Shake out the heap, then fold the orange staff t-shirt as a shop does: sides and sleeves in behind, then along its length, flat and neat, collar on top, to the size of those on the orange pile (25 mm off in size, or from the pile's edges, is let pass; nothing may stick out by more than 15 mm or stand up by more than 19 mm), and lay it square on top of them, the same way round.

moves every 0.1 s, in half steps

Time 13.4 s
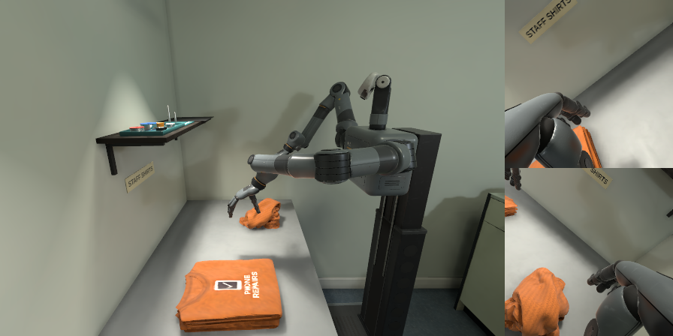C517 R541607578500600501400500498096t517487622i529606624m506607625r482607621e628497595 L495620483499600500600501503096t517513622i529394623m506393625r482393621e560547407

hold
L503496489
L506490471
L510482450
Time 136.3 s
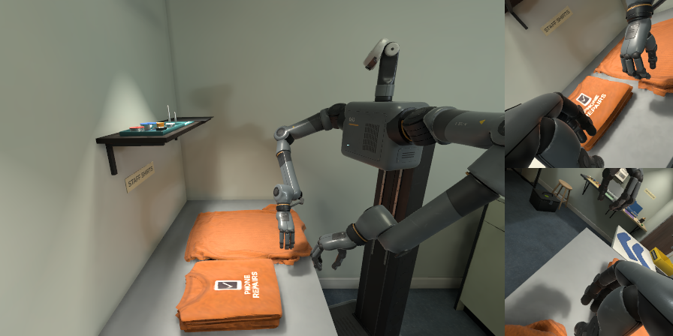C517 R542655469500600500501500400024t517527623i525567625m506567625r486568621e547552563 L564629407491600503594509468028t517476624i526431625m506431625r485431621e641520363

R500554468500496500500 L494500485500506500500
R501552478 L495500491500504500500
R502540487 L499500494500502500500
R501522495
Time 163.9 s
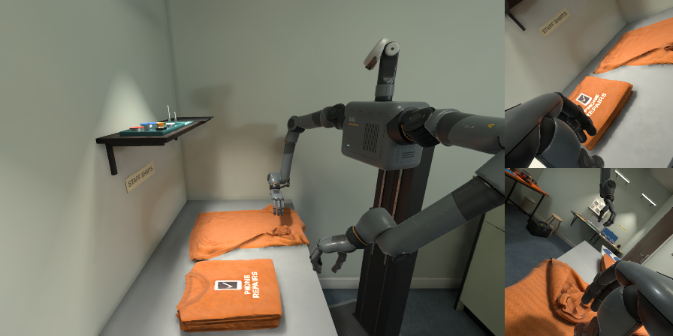C517 R542659551501595470504470405027t517525623i525568625m506569624r485569621e570541600 L563629405492600503593509465028t517476624i526431625m506431625r485431621e645524363

R499500466511484503500i501509500m500509500r499509500
R498500460514480504500
R498502457515478505500
R498502460515478505500e467490475
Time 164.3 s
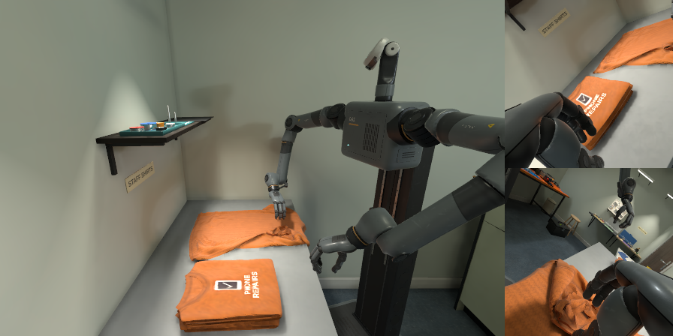C517 R542660543502598479519479404044t517517623i526577625m506577625r485577621e566540597 L563629405492600503593509465028t517476624i526431625m506431625r485431621e645524363

R499504459514478504500
R498504460514478504500
R500506461514478504500
R499508462514478504500
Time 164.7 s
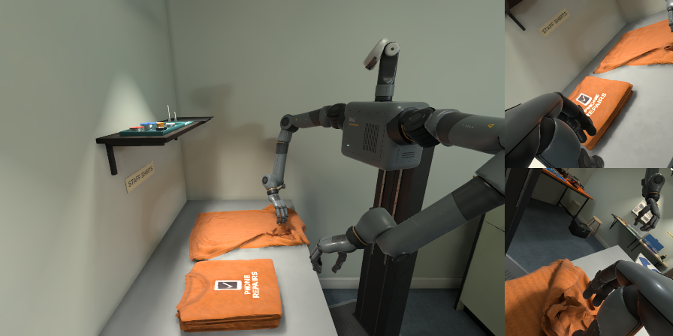C517 R542661535501599490535490407045t517516623i526577625m506578625r485578621e558538590 L563629405492600503593509465028t517476624i526431625m506431625r485431621e645524363

R497514463514480504500
R497522463511482503500
R499530470509484499500
R500534484507488500500
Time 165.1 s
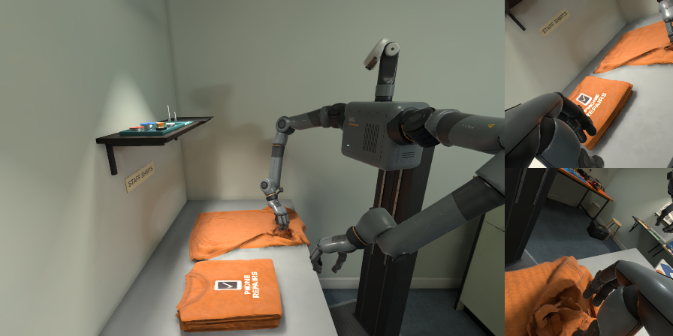C517 R541666527501600499548498412045t517516623i526577625m506578625r485578621e551541580 L563629404491600503593509465028t517476624i526431625m506431625r485431621e645524363

R499534494503494501500
R500534500
R501528502500500500500
R502520499
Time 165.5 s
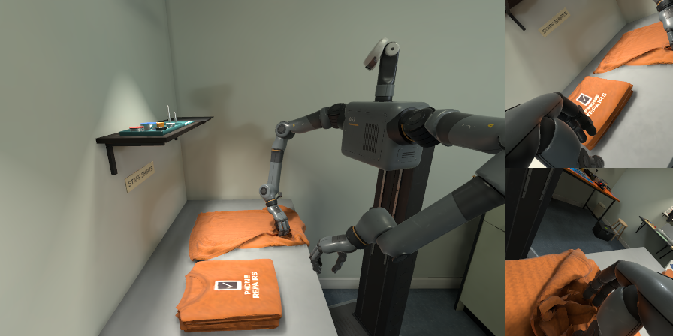C517 R541673527501600500551500414045t517516623i526577625m506578625r485578621e551547576 L563629405491600503593509465028t517476624i526431625m506431625r485431621e645524363

R502510499
hold
R500500500
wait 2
R500502500
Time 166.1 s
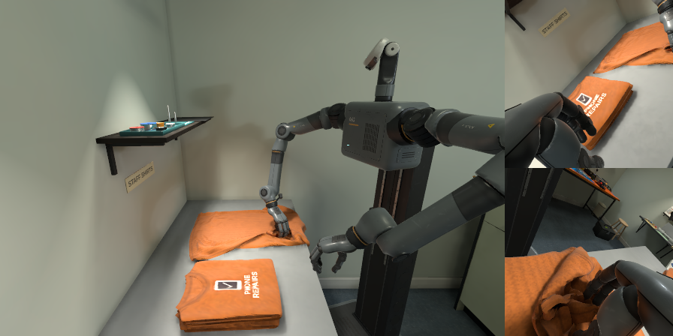C517 R541674527500600500551500414045t517516623i526577625m506578625r485578621e551548575 L563629405492600503593509465028t517476624i526431625m506431625r485431621e645524363

hold
R500502500
R500502500
R500504500
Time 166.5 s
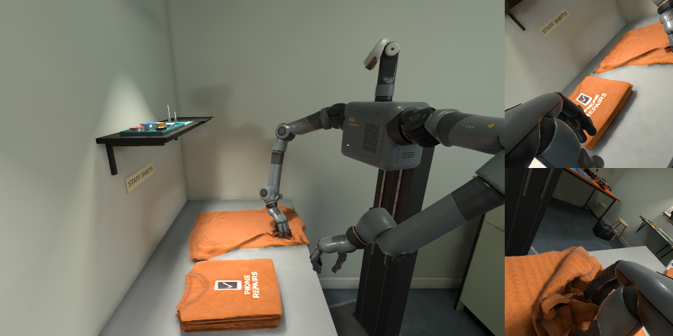C517 R541675526500600500551500414045t517516623i526577625m506578625r485578621e551549575 L563629405492600503593509465028t517476624i526431625m506431625r485431621e645524363

hold
hold
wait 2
R500502500
hold
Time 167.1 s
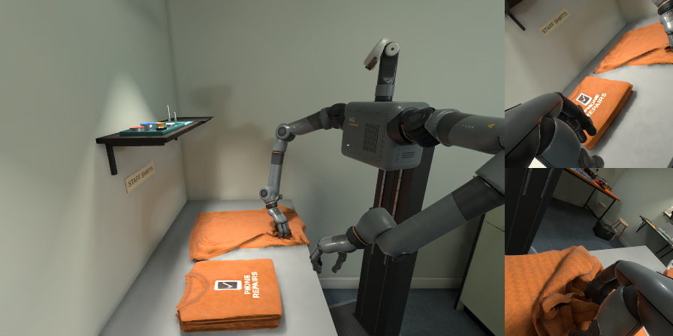C517 R541675526500600500551500414045t517516623i526577625m506578625r485578621e551549575 L563629405492600503593509465028t517476624i526431625m506431625r485431621e645524363

R500502500
R500504500
R500502500
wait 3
Rt500505500i500495500m500495500r500495500
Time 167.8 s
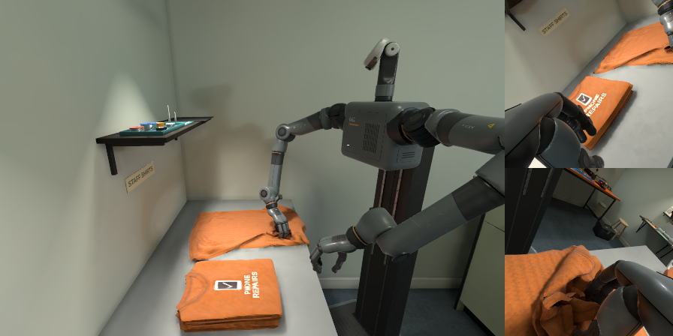C517 R541675527500600500551500414045t517516623i526577625m506578624r485578621e551550575 L563629405492600503593509465028t517476624i526431625m506431625r485431621e645524363

R500502500
Rt500505500m500495500r500495500
Rt500504500i500495500m500495500r500495500
Rt500504500i500495500m500495500r500495500
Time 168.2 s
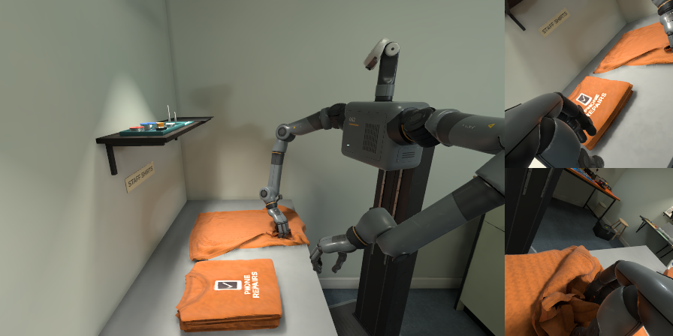C517 R541676526500600500551500414035t517521623i526572625m506572624r485572621e551550575 L563629405491600503593509465028t517476624i526431625m506431625r485431621e645524363

Rt500504500m500495500r500495500
R500504500t500504500i500495500m500495500r500494500
Rt500504500i500495500m500495500r500494500
R501502502t500505500i500495500m500495500r501494500
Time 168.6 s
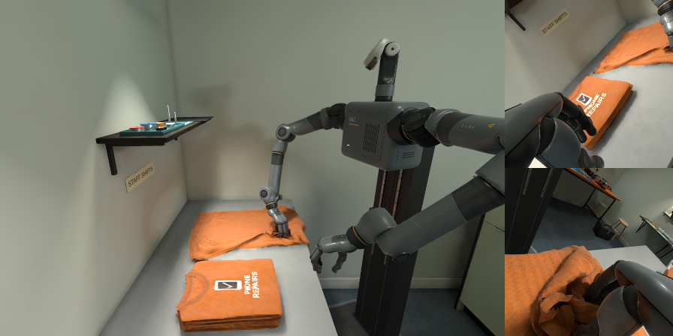C517 R541676526500600500551500414027t517523624i525567625m506566625r486565621e551550575 L563629405491600503593509465028t517476624i526431625m506431625r485431621e645524363

Rt500505500i499494500m500495500r501494500
Rt500506500i499494500m500495500r501494500
R500502500t500506500i499494500m500495500r501494500
Rt500506500i499493500m500495500r501494500
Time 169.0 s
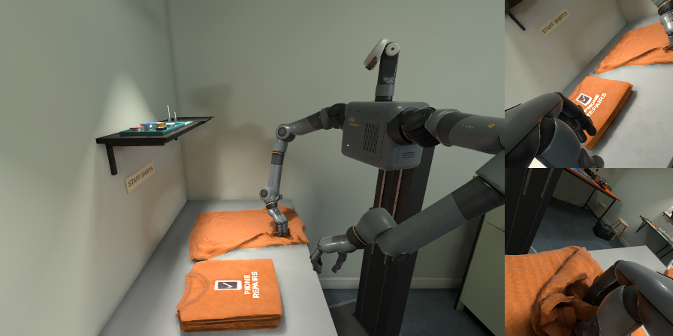C517 R541676526500600500551500414017t516528624i525562625m506560625r486558621e551550575 L563629405491600503593509465028t517476624i526431625m506431625r485431621e645524363

Rt500507500i499493500m500495500r501494500
Rt500507499i499492499m500495500r501494499
Rt500508499i499491499m500494500r501494499
Rt501508499i499492498m500494499
